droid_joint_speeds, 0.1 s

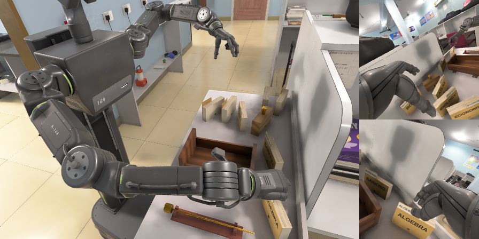R joints 69 20 -52 51 88 -51 -17, 717 -88 127, 4 42 -91, 81 52 28, 16, tips 13 25 104, 20 53 105, 5 53 105, -8 34 56, -18 33 50. L joints 66 115 -64 121 131 -36 -16, 404 381 253, 22 -35 -91, -93 20 -30, 81, tips 13 11 103, 20 -89 104, 6 -89 105, -8 -34 56, -18 -33 50. Torso joints 707. Base. Camera 735 -467 598, -46 66 -59, 85 52 -8

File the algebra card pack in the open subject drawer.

[0.00, -0.03, 0.07, -0.20, 0.12, -0.04, -0.22, 0.81, 0.000, 0.000, 0.000, 0.000, 0.000, 0.000, 0.000, 0.000, 0.000, 0.000, 0.000, 0.000, 0.000, 0.000, 0.000, -0.15, -0.06, 0.19, 0.08, -0.19, 0.06, 0.26, 0.00, 0.000, 0.000, 0.000, 0.000, 0.000, 0.000, 0.000, 0.000, 0.000, 0.000, 0.000, 0.000, 0.000, 0.000, 0.000, 0.000, -0.004, 0.010, 0.01]
